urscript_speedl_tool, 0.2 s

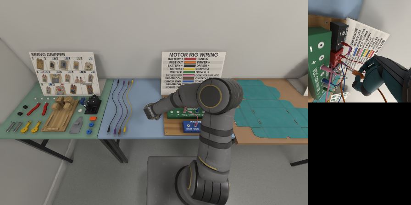R 156 548 438, 92 38 6, -1 -11 99, 1, tips 15 29 90, 16 47 91, 6 38 53. Base. Head 0 52. Camera 701, 0 79 62, 100 0 0

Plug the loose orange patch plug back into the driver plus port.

speedl(in_tool([0.062, -0.009, 0.026, 0.00, 0.00, 0.00]), a=5)
rq_move(255)
set_thumb([0.000, 0.000, 0.000])
set_index([0.000, 0.000, 0.000])
set_middle([0.000, 0.000, 0.000])
set_base([0.000, 0.000, 0.00])
set_head([0.00, 0.00])
